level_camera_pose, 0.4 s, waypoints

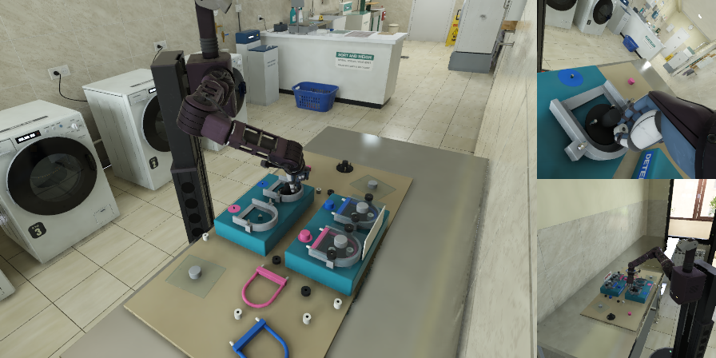R 58 592 853, 0 100 0, 32 0 95, 10, tips 12 26 104, 20 48 106, 4 48 105, -9 36 47, -18 35 43. Base. Camera 691, -2 55 84, 100 5 0
R514648463500600500532500595010t500500500i500500500m500500500r500500500l500500500 B500500500

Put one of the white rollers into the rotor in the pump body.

R515649463500600500532500595017t500495500i500504500m500504500r500499500
